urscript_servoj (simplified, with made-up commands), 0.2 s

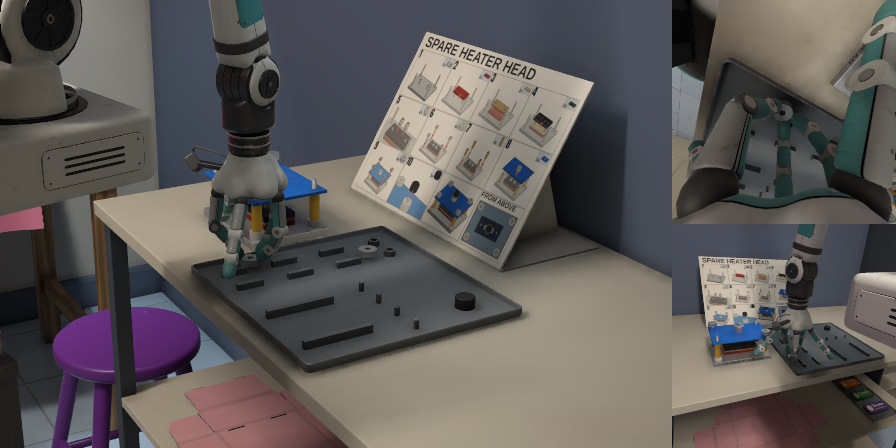R joints -11 40 128 0 12 46, 433 74 30, 0 0 -100, 82 -57 0, 19, tips 0 -18 146, 111 -36 131, 10 14 147, -10 14 147, -113 -37 129. Torso joints 780. Base. Camera -484 -1125 645, 63 69 -36, 74 -67 1
servoj([-0.1926, 0.7054, 2.2318, 0.0015, 0.2047, 0.7945])
rq_move(224)
set_thumb([0.000, -0.018, 0.146])
set_index([0.111, -0.036, 0.131])
set_middle([0.010, 0.014, 0.147])
set_ring([-0.010, 0.014, 0.147])
set_little([-0.113, -0.037, 0.129])
set_torso([0.780])
set_base([0.000, 0.000, 0.0000])

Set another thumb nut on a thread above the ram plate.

servoj([-0.1934, 0.6959, 2.2352, -0.0017, 0.2100, 0.7986])
rq_move(223)
set_thumb([0.000, -0.017, 0.146])
set_index([0.114, -0.037, 0.128])
set_ring([-0.011, 0.014, 0.147])
